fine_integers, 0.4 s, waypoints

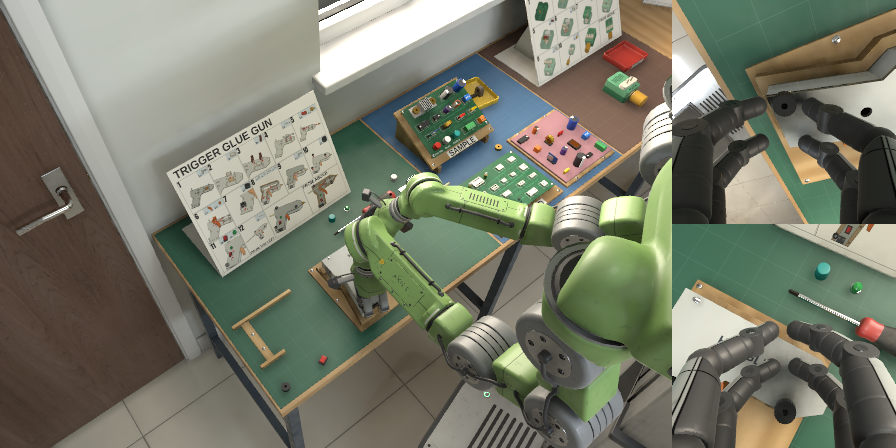R 574 -58 818, 52 13 -85, 25 -97 1, 6, tips 18 -11 147, 18 10 146, -18 11 146, -18 -11 146. L 457 82 811, -4 -5 -100, 80 -60 0, 28, tips 19 22 146, 18 -22 146, -18 -21 146, -18 21 146. Base. Camera 122 643 2009, 36 -46 -81, -80 -61 0
57433,-5760,81822,-29327,-3778,-8499,553,1836,-1110,14655,1842,1043,14632,-1842,1102,14637,-1842,-1119,14635,45681,8216,81112,27847,13849,-961,2792,1859,2181,14600,1842,-2212,14593,-1842,-2110,14633,-1842,2128,14629,0,0,0

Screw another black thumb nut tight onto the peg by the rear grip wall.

57310,-5846,81240,-29363,-3780,-8426,563,1836,-1079,14699,1842,1078,14645,-1842,1120,14736,-1842,-1228,14841,46572,8011,81222,23733,19903,-845,2790,1856,2177,14605,1842,-2268,14596,-1842,-2144,14583,-1842,2180,14618,8,-2,-1
